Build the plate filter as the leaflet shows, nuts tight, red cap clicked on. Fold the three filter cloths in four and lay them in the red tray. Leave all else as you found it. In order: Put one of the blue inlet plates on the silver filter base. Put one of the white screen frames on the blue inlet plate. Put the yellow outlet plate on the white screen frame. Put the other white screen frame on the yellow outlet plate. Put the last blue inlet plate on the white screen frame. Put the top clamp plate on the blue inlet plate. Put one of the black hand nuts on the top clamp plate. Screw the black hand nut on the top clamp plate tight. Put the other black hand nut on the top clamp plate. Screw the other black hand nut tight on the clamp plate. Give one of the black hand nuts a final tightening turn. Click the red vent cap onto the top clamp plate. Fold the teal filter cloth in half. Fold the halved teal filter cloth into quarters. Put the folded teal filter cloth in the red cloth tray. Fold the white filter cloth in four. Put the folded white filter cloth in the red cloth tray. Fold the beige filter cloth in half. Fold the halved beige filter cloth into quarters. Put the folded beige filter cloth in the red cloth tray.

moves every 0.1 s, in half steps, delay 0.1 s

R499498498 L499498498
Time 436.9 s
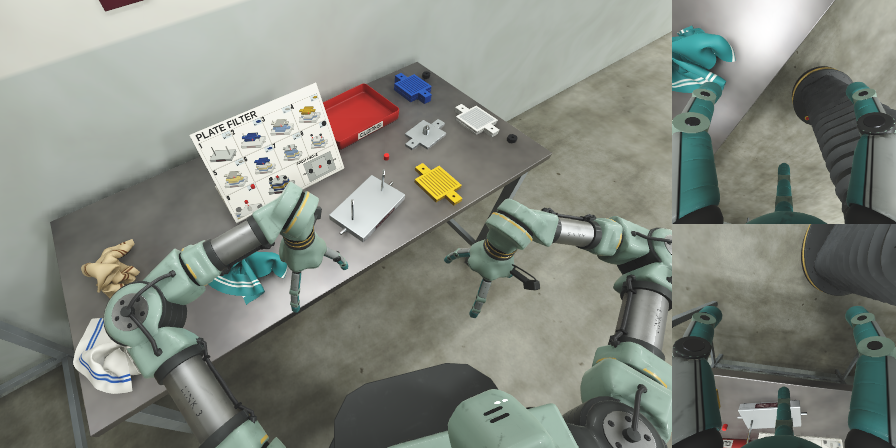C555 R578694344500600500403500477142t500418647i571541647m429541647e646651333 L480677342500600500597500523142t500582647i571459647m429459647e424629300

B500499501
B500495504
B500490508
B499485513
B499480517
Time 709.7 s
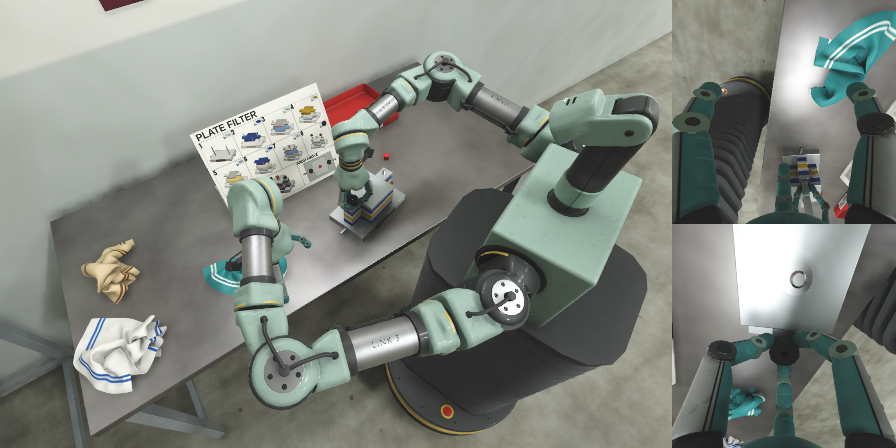C555 R505699411501600501538500408027t500479646i519509647m482511646e562629450 L463678347500600500404500529142t500582647i571459647m429459647e480634280

R504496499501540502500
R504498500500490500500
hold
hold
hold
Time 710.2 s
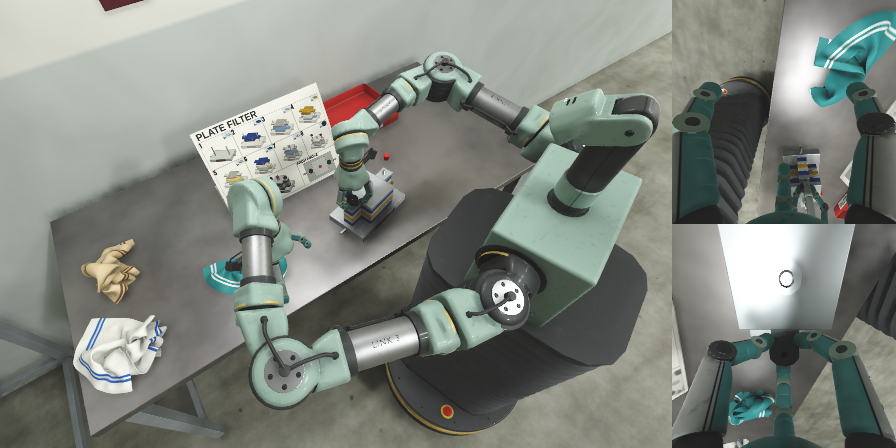C555 R506699411501600501536500407027t500479646i518511646m480509646e562629450 L463678347500600500404500529142t500582647i571459647m429459647e480634280

R502496499
Rt501512495i484494492m514492494
hold
Ri483493492m515492493
Rt500514494i481491490m518491491
Rt500516493i479490489m520490490
Rt500517492i479489488m521489489
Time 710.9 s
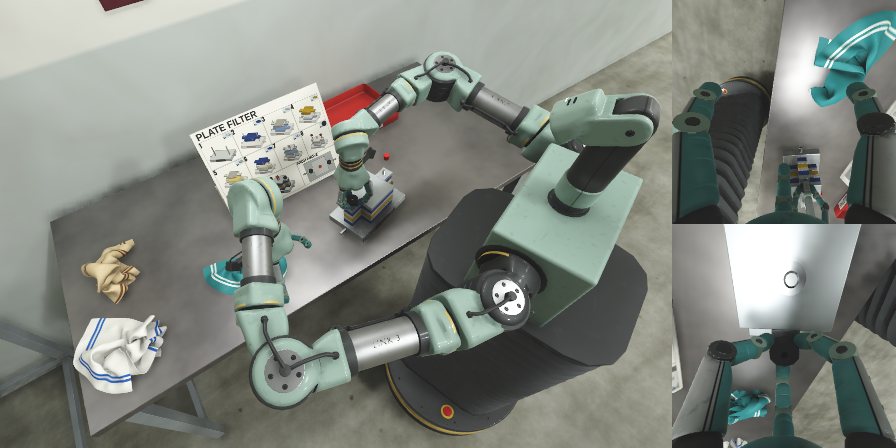C555 R506699411501600501537500407027t500479646i518511647m480510647e562629450 L463678347500600500404500529142t500582647i571459647m429459647e480634280

hold
Rm521490489
hold
hold
hold
hold
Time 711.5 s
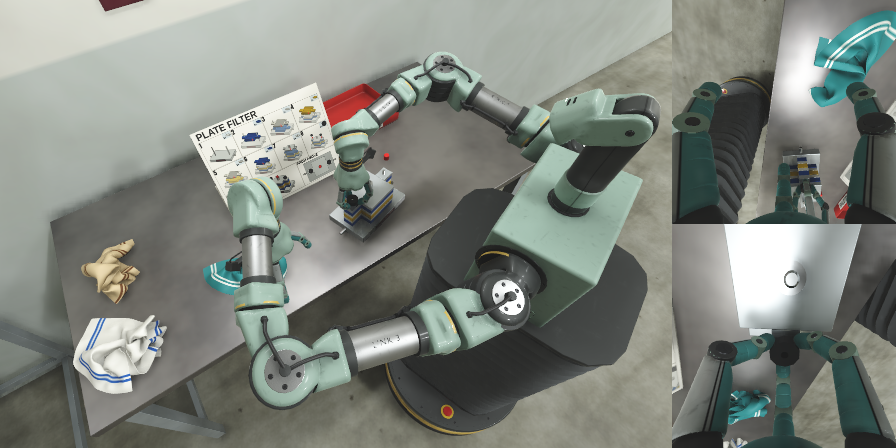C555 R505699411501600501537500407027t500480646i518511647m481510647e562629450 L463678347500600500404500529142t500582647i571459647m429459647e480634280

hold
hold
hold
Ri479488487m521491489
hold
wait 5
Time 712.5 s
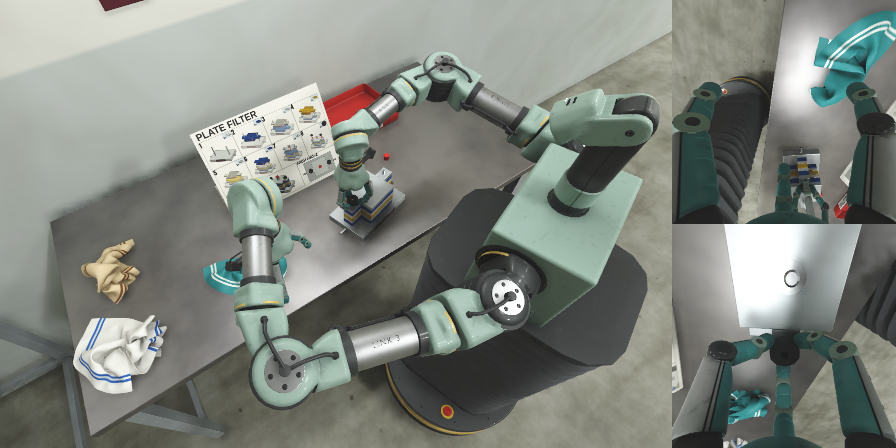C555 R505699411501600501537500407027t500480646i519511646m481510646e562629450 L463678347500600500404500529142t500582647i571459647m429459647e480634280

Rt500514494i482490490m518493492
Rt500512495i484491491m516495493
Ri483490491
Rt500511495i484491491m515495493
hold
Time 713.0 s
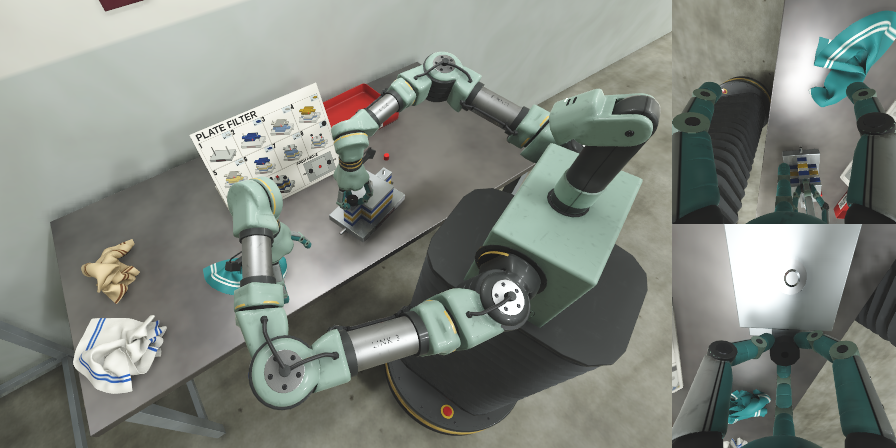C555 R505699411501600501537500407027t500479646i519511646m481511646e562629450 L463678347500600500404500529142t500582647i571459647m429459647e480634280

Rm515495494
hold
hold
hold
hold
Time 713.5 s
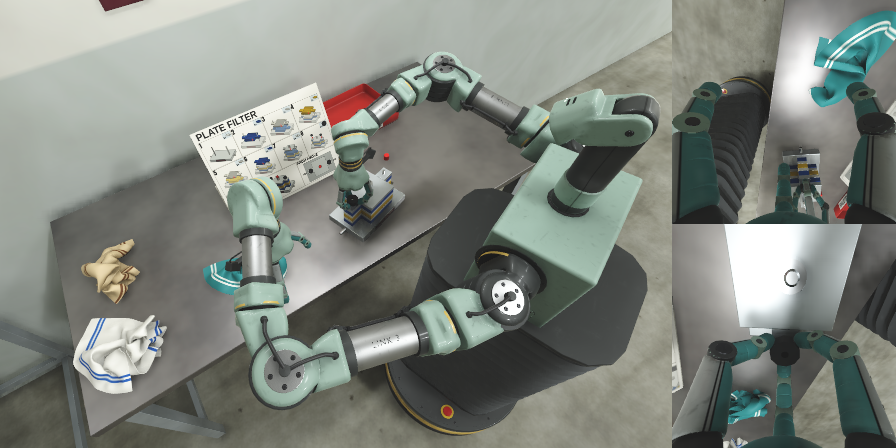C555 R505699411501600501537500407027t500479646i519510646m481511647e562629450 L463678347500600500404500529142t500582647i571459647m429459647e480634280

hold
hold
hold
hold
hold
hold
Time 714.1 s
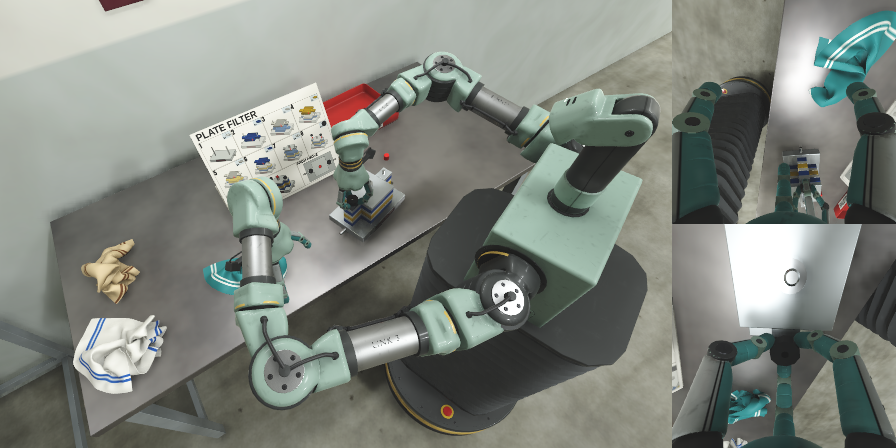C555 R505699411501600501538500407027t500479646i519510646m481511647e562629450 L463678347500600500404500529142t500582647i571459647m429459647e480634280

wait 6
Rt501511495i482491491m514494494
hold
hold
hold
hold
Rt501511495
Rt501512495i481491490m515494493
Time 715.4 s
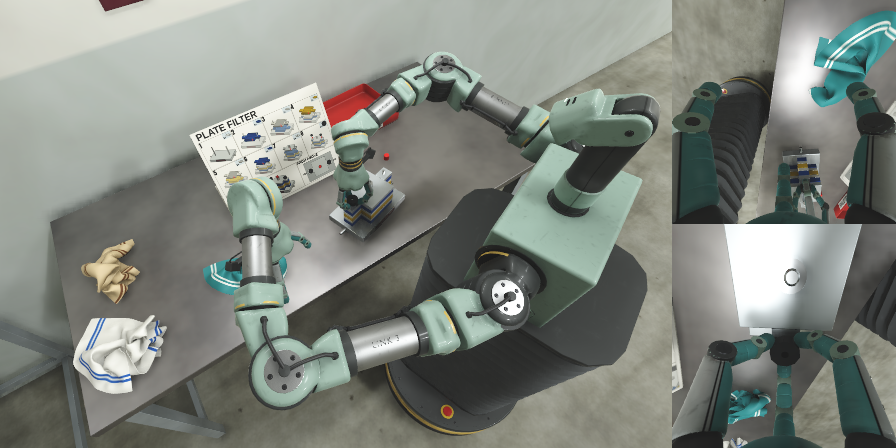C555 R505699411501600501538500407027t500480646i519510646m481511647e562629450 L463678347500600500404500529142t500582647i571459647m429459647e480634280

R504498500500502500500t501515493i478489488m519492491
R504498500500508500500t501521489i471485481m527487484
R504498500500512500500t501522488i470484480m528486483
R504496500500516500500t501525486i466482476m531484479
R506496500500518500500t501528484i463481472m534482476
R506496500500520500500t501529482i461480469m535481473
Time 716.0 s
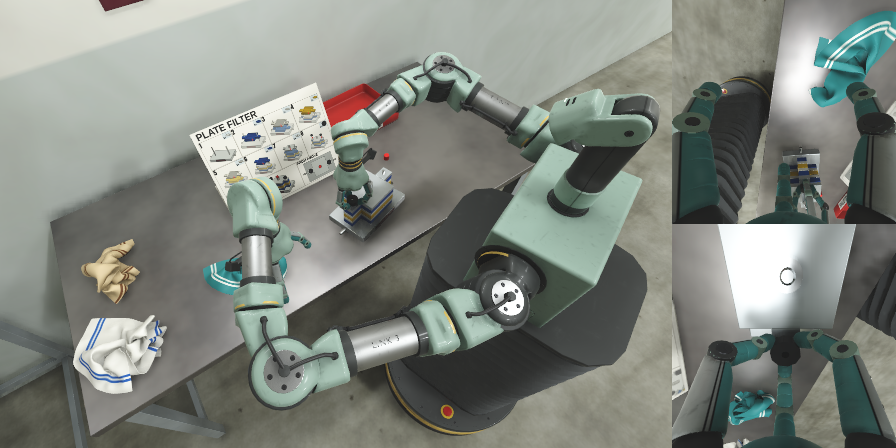C555 R505699411501600501531500405026t500481646i520510646m483512646e562630450 L463678347500600500404500529142t500582647i571459647m429459647e480634280

R506496500500520500500t501529482
R506496500500520500500t501529483
R506496500500520500500t501529483i461481470m534480474
R506496500501520502500t501529483
R506496500501520502500t501529483i460482470m533479474
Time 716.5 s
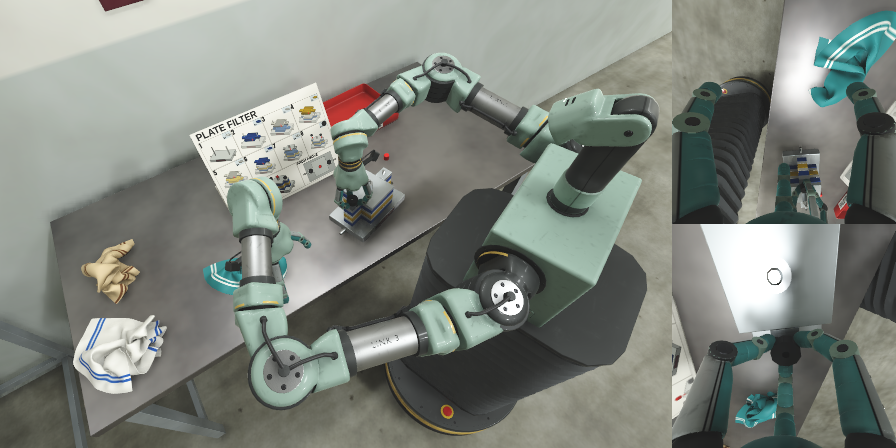C555 R505699411501600501519500402025t500481646i520509646m484512646e562630451 L463678347500600500404500529142t500582647i571459647m429459647e480634280

R506496500500520500500t501529483
R506496498500520500500t501529483
R506496498500520500500t501529483
R506496498500520500500t501528483
R506496498500520500500t502528482
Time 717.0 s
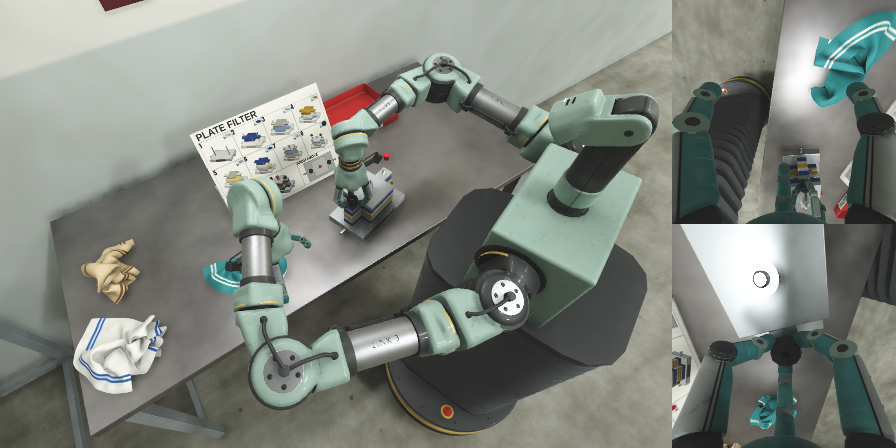C555 R505699411501600501506501400025t500481646i520510646m483511646e562631451 L463678347500600500404500529142t500582647i571459647m429459647e480634280

R506496498500520500500t502529482
R506496498500520500500t502528482
R506496498500520500500t502528483i460482469
R506496498500520500500t502528483
R506496498502520499500t502528483
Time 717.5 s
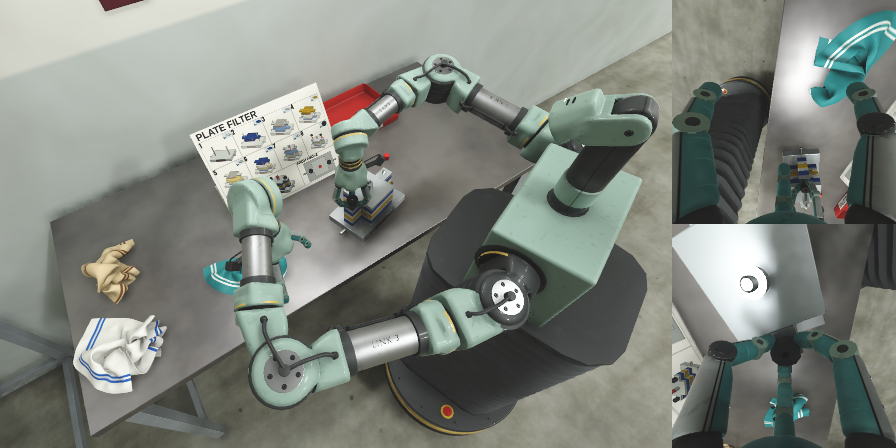C555 R505699411501600501495501400025t500481646i520510646m483511646e562631451 L463678347500600500404500529142t500582647i571459647m429459647e480634280

R506496498503518501500t502528483
R506496498501518502500t502528483
R506496498501518502500t502528483i460482469m533479474
R506496498500520500500t502528483
R506496498500520500500t502528483
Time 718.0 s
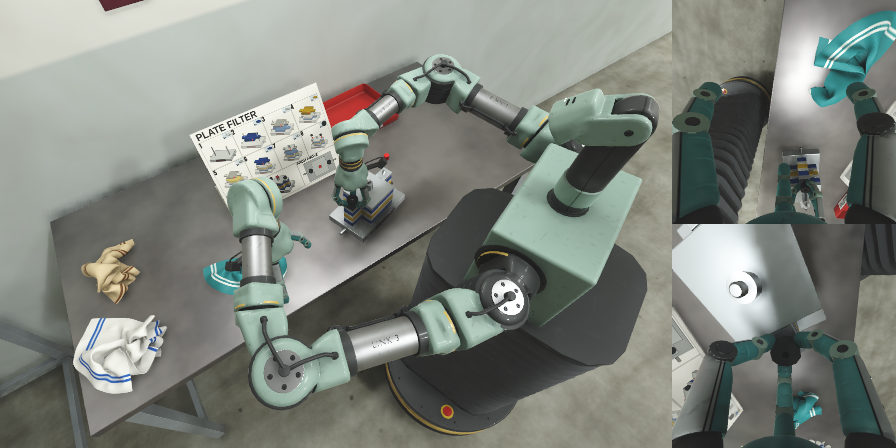C555 R505699411501600501482501402025t500481646i519510646m483511646e562631451 L463678347500600500404500529142t500582647i571459647m429459647e480634280

R504496499500520500500t502528483m533480475
R504496499500520500500t502528483
R504496499500520500500t502528483i460482469
R503496497500520500500t502528483
R503496497500520500500t502528483
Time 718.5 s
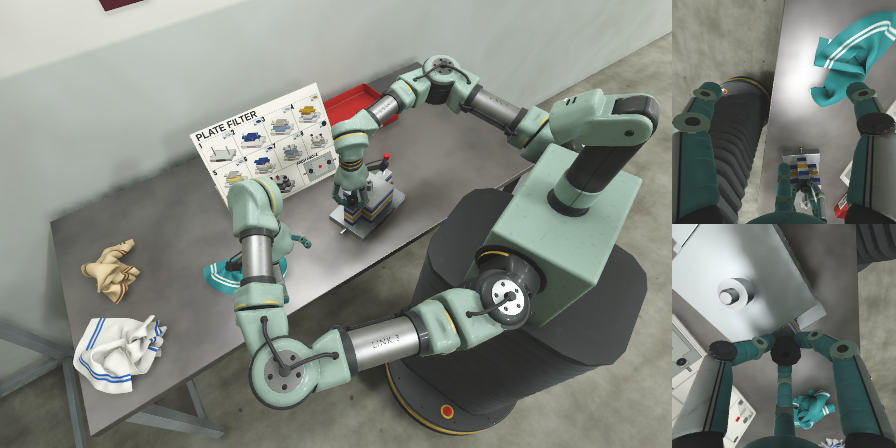C555 R505699411501600501471501404025t500481646i520510646m483511646e562632451 L463678347500600500404500529142t500582647i571459647m429459647e480634280

R503496497501520502500t502528484
R503496497501518502500t502528483
Rt502528483m532480475
R503496497500508500500t502528483i460483469
Rt502528483
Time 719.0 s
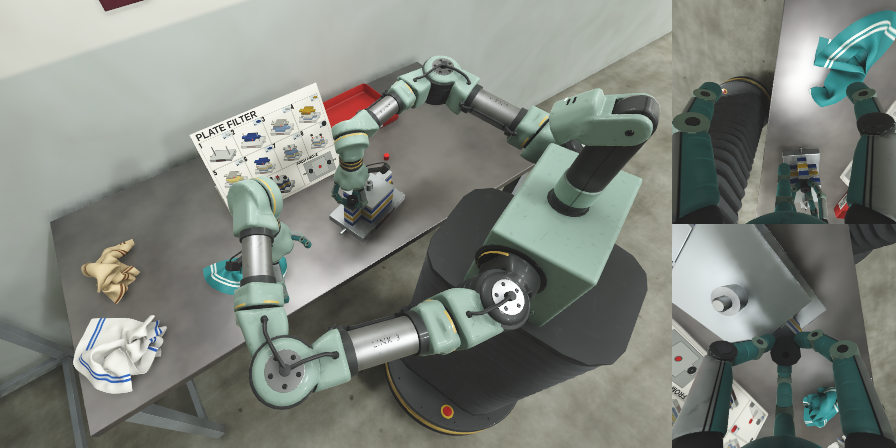C555 R506699411501600501461501408025t500481646i519510646m483511646e562632451 L463678347500600500404500529142t500582647i571459647m429459647e480634280

Rt502528484
Rt502528484
Rt502528483i460482468
Rt502528483
Rt502528483
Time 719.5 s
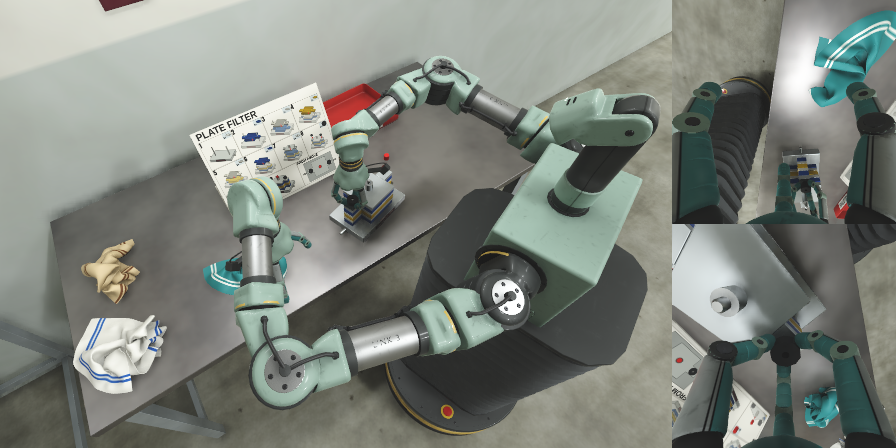C555 R506699411501600501460501408025t500481646i519511646m482510646e562632451 L463678347500600500404500529142t500582647i571459647m429459647e480634280

Rt502528483
Rt502527484m533482476
Rt502527484
Rt502527484
Rt502527484i460480468
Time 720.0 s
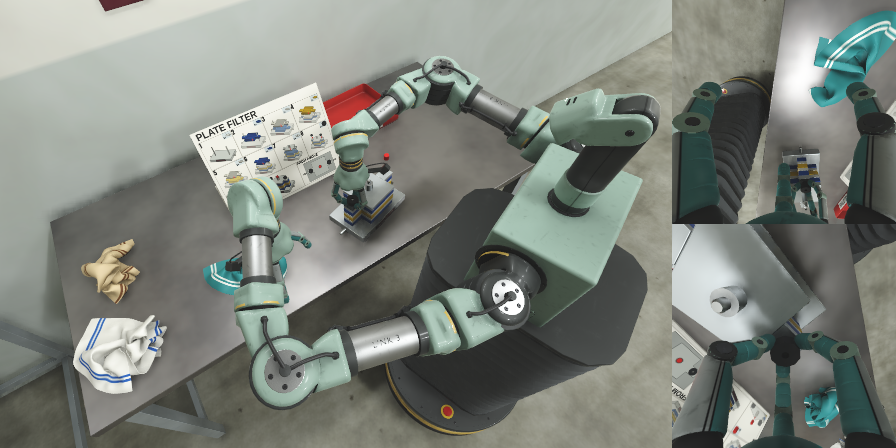C555 R506699411501600501460501409025t500481646i518511646m482509646e562632451 L463678347500600500404500529142t500582647i571459647m429459647e480634280

Rt502527484i461480468m534483476
Rt502527484m534484476
Rt502527484
Rt502527484
Rt502527484i462480469
Rt502527484m534485476
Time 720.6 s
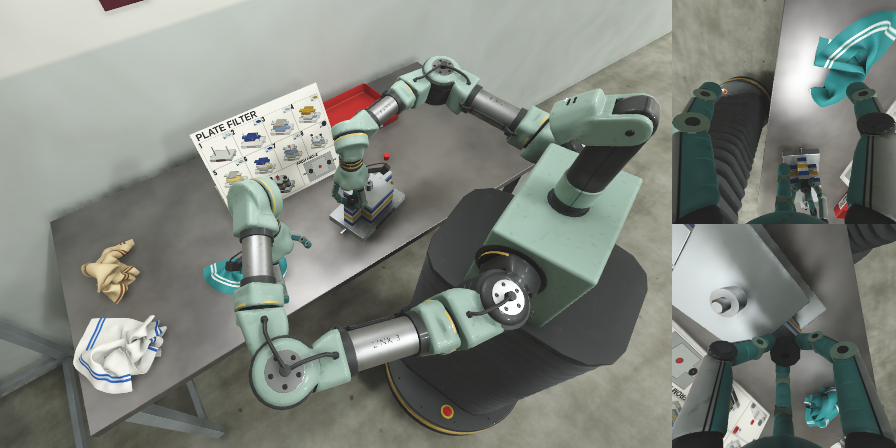C555 R506699411501600501460501409025t500481646i518512646m482509646e562632451 L463678347500600500404500529142t500582647i571459647m429459647e480634280

Rt502527484i461479468
Rt502527484i462479468
Rt502527484i462479469m534486477
Rt502527484
Rt502527484
Rt502527484
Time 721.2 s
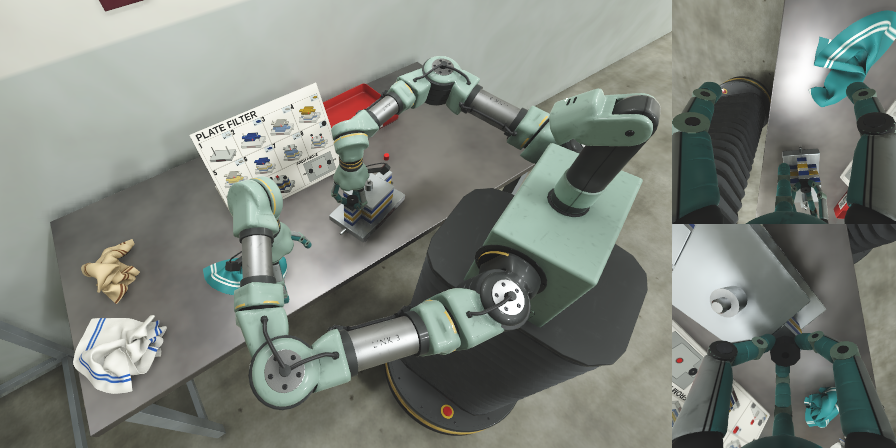C555 R506699411501600501460501409025t500481646i518512646m482509646e562632451 L463678347500600500404500529142t500582647i571459647m429459647e480634280

Rt502527484m534487477
Rt502527485i462478469
Rt502527485
Rt502527485
Rt502527485
Rt502527485i463478469m535488478
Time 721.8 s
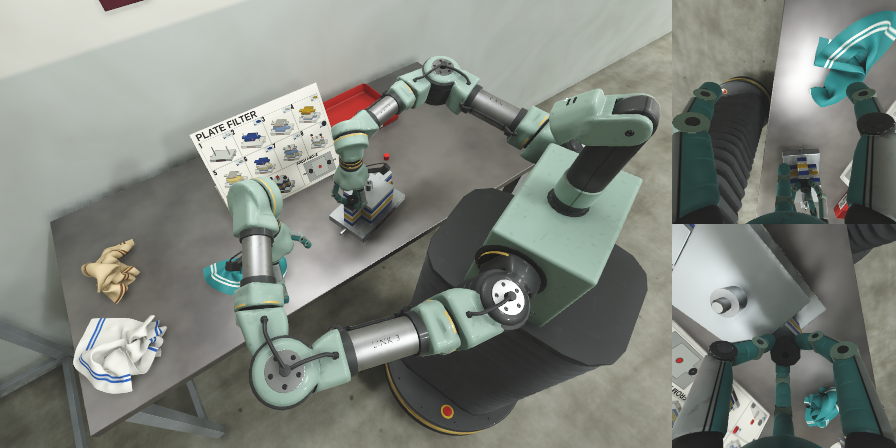C555 R506699411501600501460501409025t500481646i518512646m482509646e562632451 L463678347500600500404500529142t500582647i571459647m429459647e480634280

Rt502526485
Rt502526485
Rt502526485m535488478
R504496499t502526485i463477469m535489478
Rt502526485
Rt502526485
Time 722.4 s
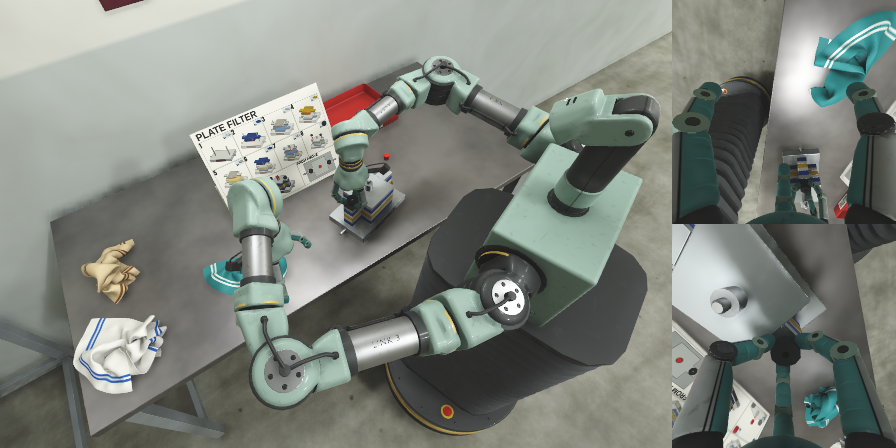C555 R505699411501600501459501409025t500481646i519511646m482509646e562632451 L463678347500600500404500529142t500582647i571459647m429459647e480634280

Rt502526485
Rt502526485
Rt502526485m534489478
Rt502526485
Rt502524487i465478472m532491481
Rt502525486i464478470m533491480
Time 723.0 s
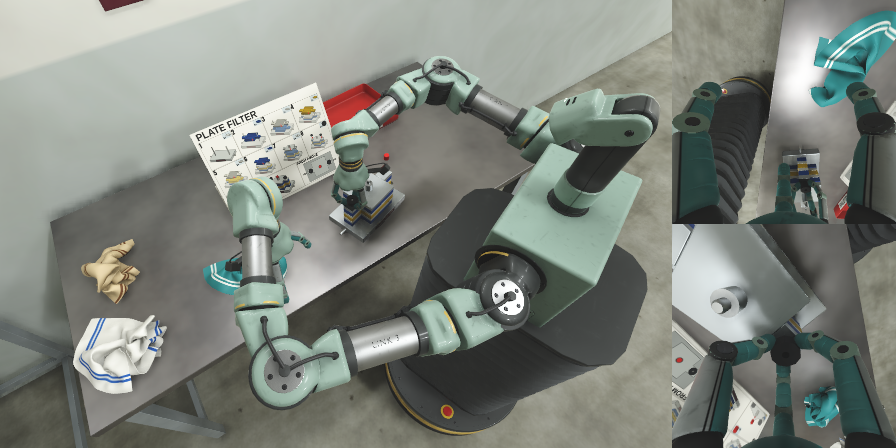C555 R505699411501600501460501409025t500481646i519511646m482510646e562632451 L463678347500600500404500529142t500582647i571459647m429459647e480634280

Rt502526485i463477468m534490478
Rt502526485
Rt502526485
Rt502526485
Rt502526485
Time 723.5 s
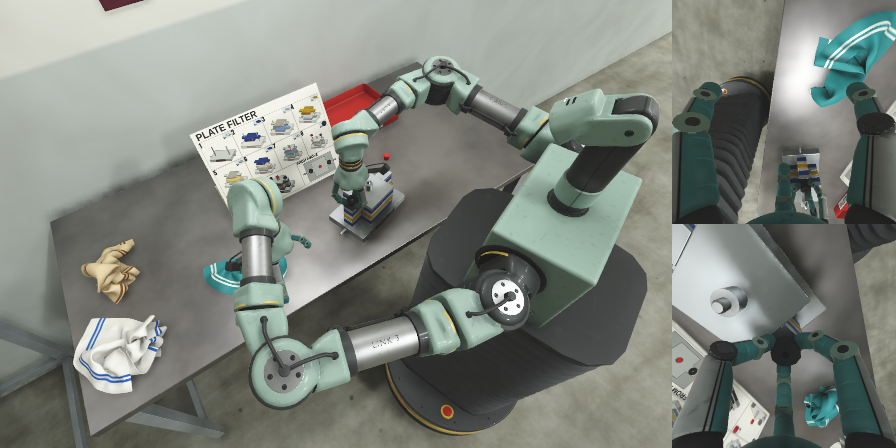C555 R505699411501600501459501409025t500481646i519511646m482510646e562632451 L463678347500600500404500529142t500582647i571459647m429459647e480634280

Rt502526485
Rt502526485
Rt502526485
Rt502526485
Rt502525485
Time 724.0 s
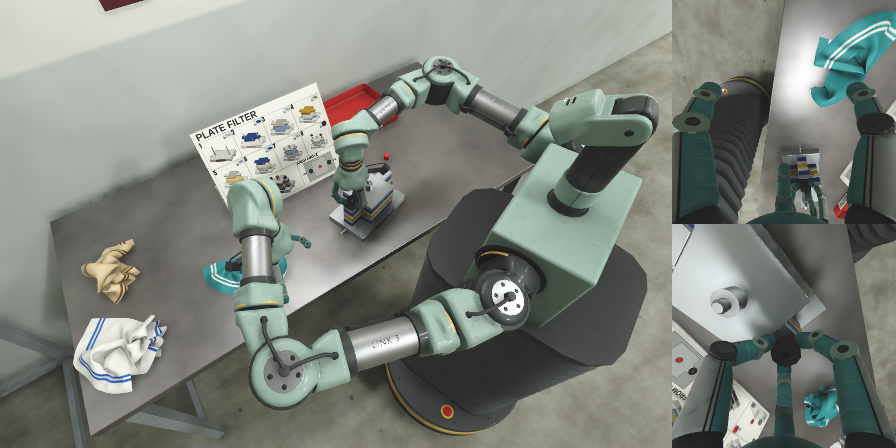C555 R505699411501600501459501409025t500481646i519511646m483510646e562632451 L463678347500600500404500529142t500582647i571459647m429459647e480634280

Rt502525485m534490479
Rt502525485
Rt502525486
Rt502525486
Rt502525486m533489479
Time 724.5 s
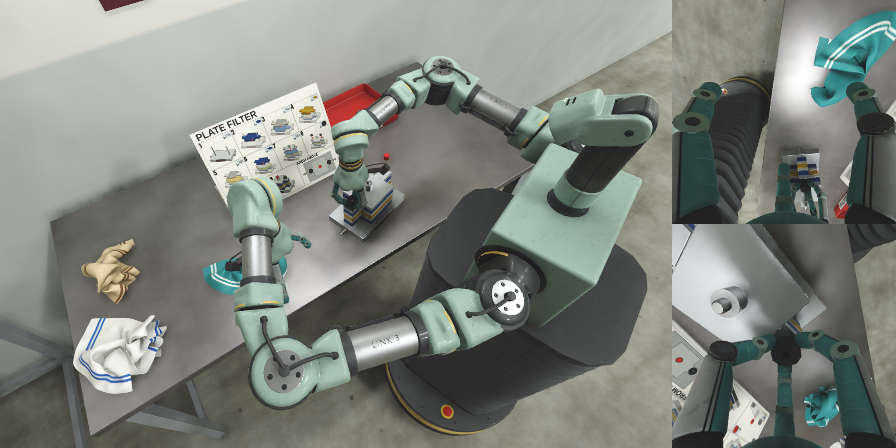C555 R505699411501600501459501409025t500481645i520510646m483511646e562632451 L463678347500600500404500529142t500582647i571459647m429459647e480634280

Rt502525486
Rt502525486i461478468
Rt502525486
Rt502525486
Rt502525486
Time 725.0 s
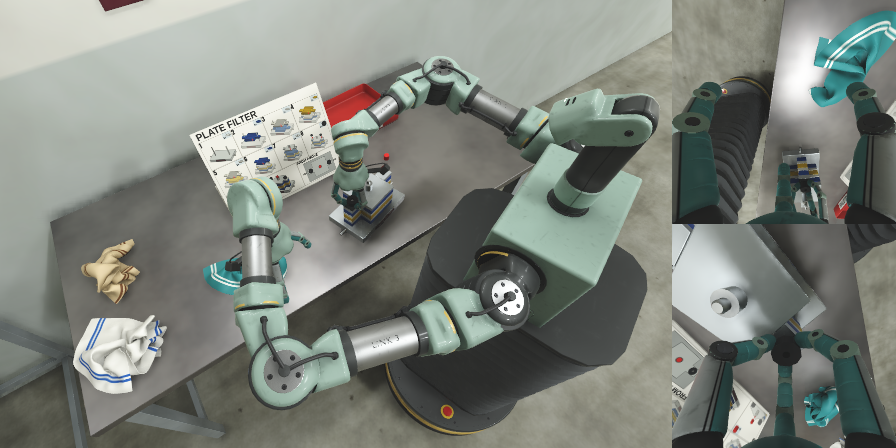C555 R505699411501600501460501409025t500481645i520510646m483511646e562632451 L463678347500600500404500529142t500582647i571459647m429459647e480634280

Rt503525486i461479468
Rt503525486
Rt503525486
Rt503525486
Rt503525486
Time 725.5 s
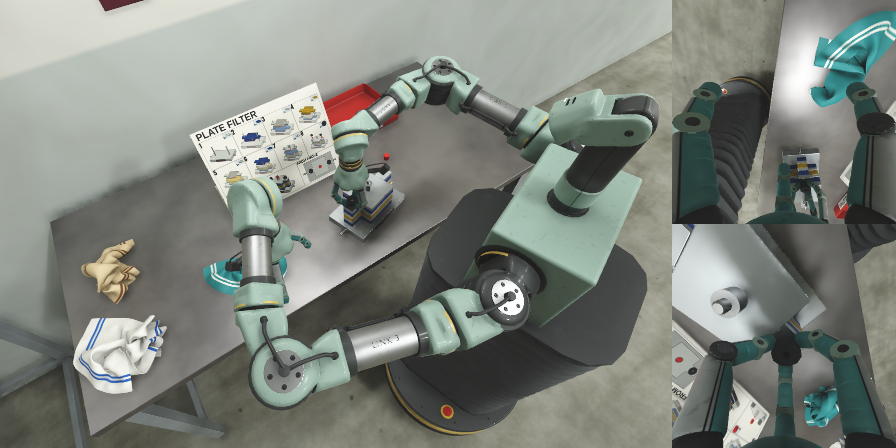C555 R505699411501600501460501409025t500481645i520510646m483512646e562632451 L463678347500600500404500529142t500582647i571459647m429459647e480634280

Rt503525486m532487479
Rt503525486
Rt503525486
Rt503525486
Rt503525486
Rt503525486i460480468
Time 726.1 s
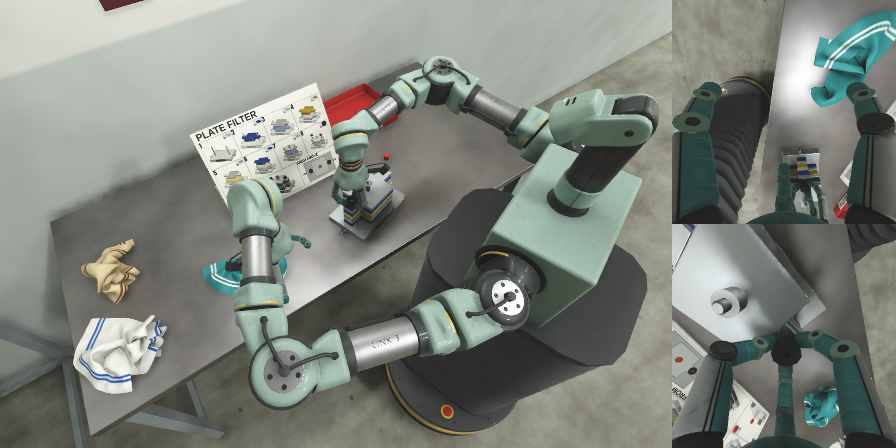C555 R505699411501600501460501409025t500481645i520510646m483512646e562632451 L463678347500600500404500529142t500582647i571459647m429459647e480634280

Rt503525486
Rt503524486
Rt503524486
Rt503524486
Rt503524487
Rt503524487
Rt503524487m532486479
Rt503524487
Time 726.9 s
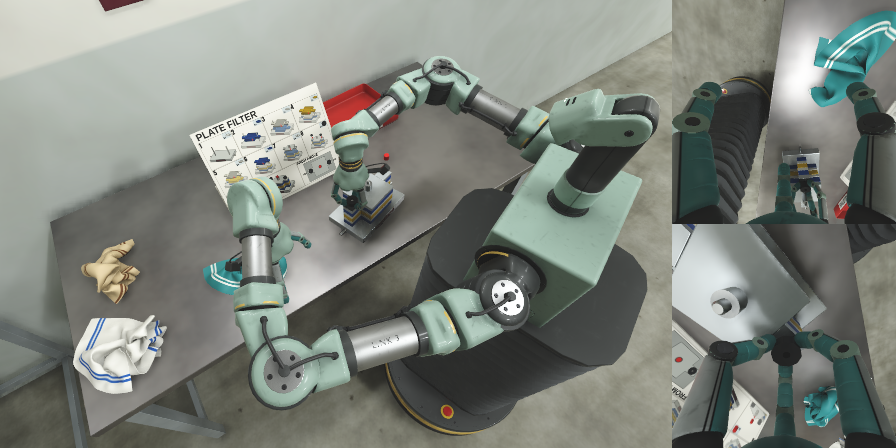C555 R505699411501600501460501408025t500481645i520510646m483512646e562632451 L463678347500600500404500529142t500582647i571459647m429459647e480634280

Rt503524487
Rt503524486
Rt503524486
Rt503524486
Rt503524486
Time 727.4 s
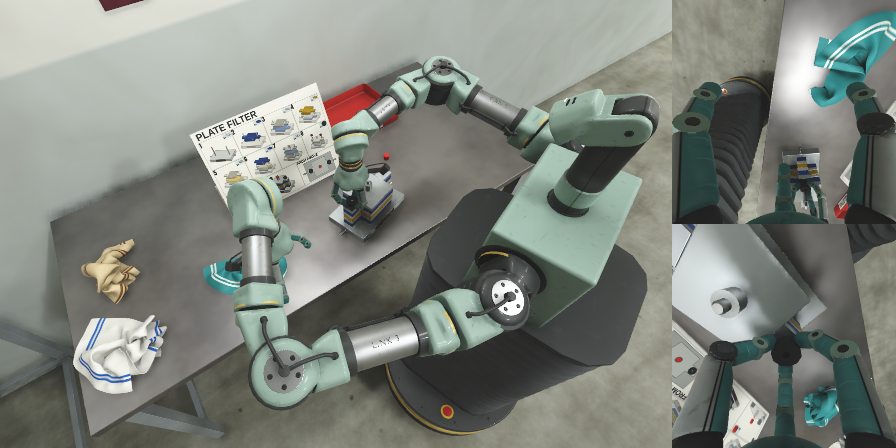C555 R505699411501600501460501408025t500481645i520510646m483512646e562632451 L463678347500600500404500529142t500582647i571459647m429459647e480634280

Rt503524486i460481467
Rt503524486
Rt503524486m532485478
Rt503524486
Rt503524487
Rt503524487m533485478
Rt503524487
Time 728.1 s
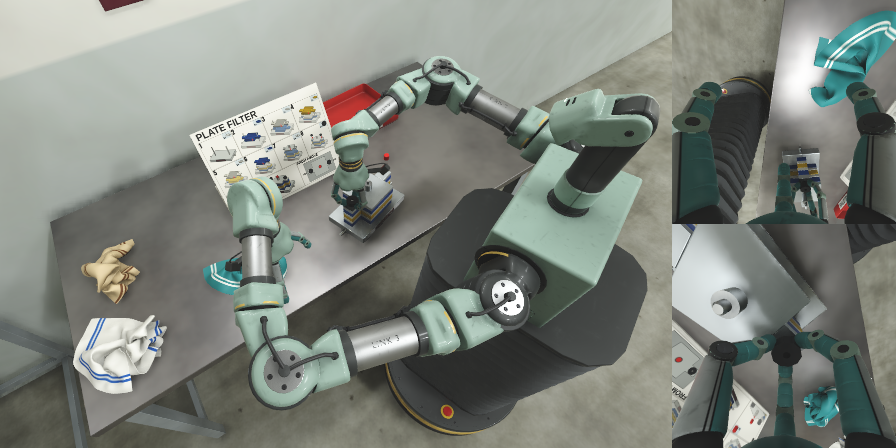C555 R505699411501600501460501408025t500482645i520511646m483512646e562632451 L463678347500600500404500529142t500582647i571459647m429459647e480634280

Rt503524487
Rt503524487
Rt503524487
Rt503524487
Rt503524487
Rt503524487
Rt503524487
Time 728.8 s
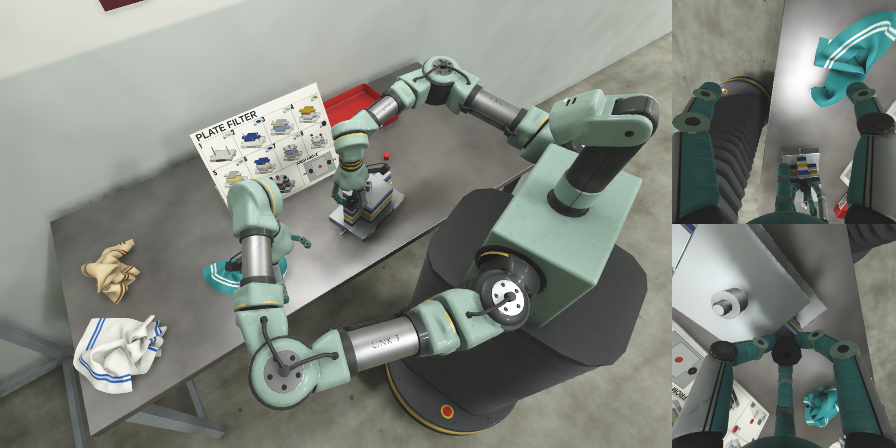C555 R505699411501600501460501408025t500482645i519511646m483512646e562632451 L463678347500600500404500529142t500582647i571459647m429459647e480634280

Rt503524486i460481467
Rt503523486
Rt503523487
Rt503523487
Rt503523487
Rt503523487
Rt503523487m533484477
Rt503523487i459481467
Rt503523487
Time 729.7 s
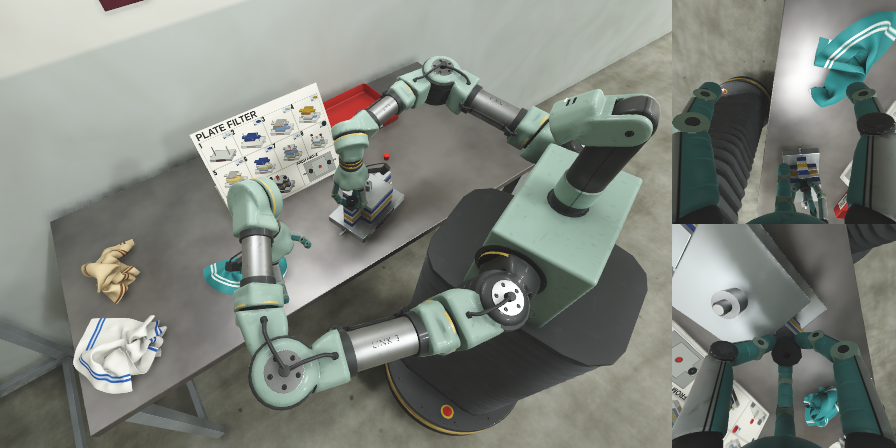C555 R505699411501600501460501408025t500482645i519511646m483512646e562632451 L463678347500600500404500529142t500582647i571459647m429459647e480634280

Rt502518491i467484478m526488484
Rt501506498i487494495m510496496
Rt500499500i501500500m500501500
Rt500498500i502501500m499501500
Rt500497500i502501500m498501500
Rt500496500i503501500m497502500
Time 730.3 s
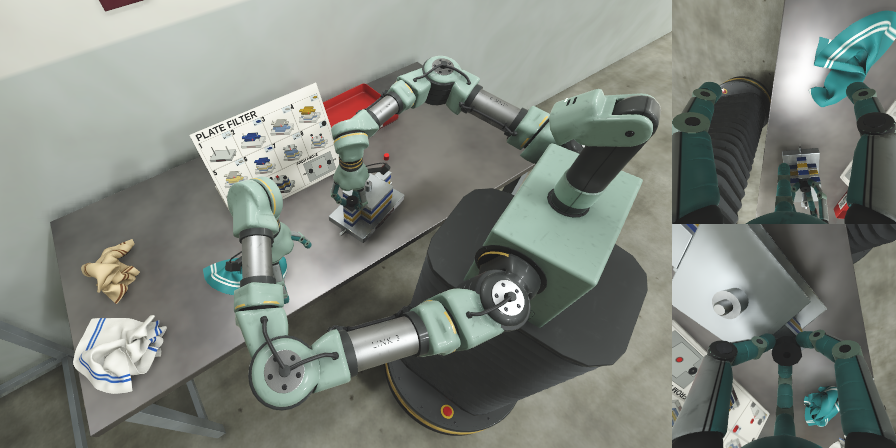C555 R505699411501600501460501409030t500480646i521512647m481513647e562632451 L463678347500600500404500529142t500582647i571459647m429459647e480634281

Rt500493500i505503500m494502500
Ri504502500
Ri501501500m497500500
Rt500498501
hold
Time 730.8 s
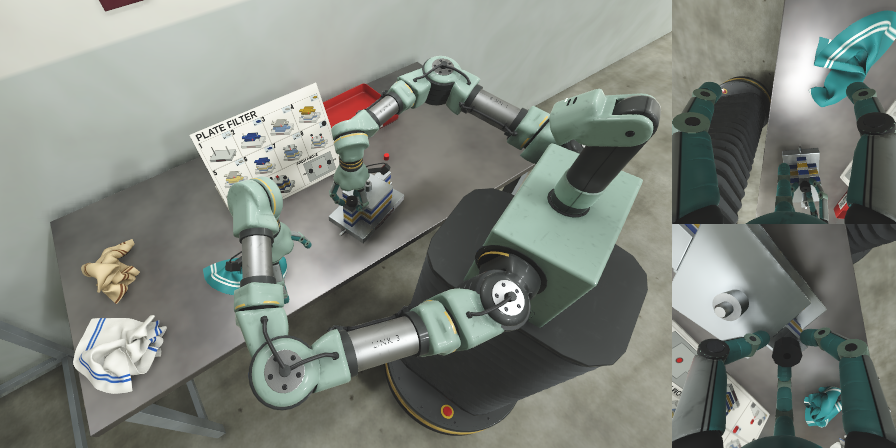C555 R506699411501600501459501409042t500472646i526515647m475515647e562632451 L463678347500600500404500529142t500582647i571459647m429459647e480634281

R502496499499500503500
R502494499499492503500
R504494499499456503500
R504496499499412503500
R504496500498376501500
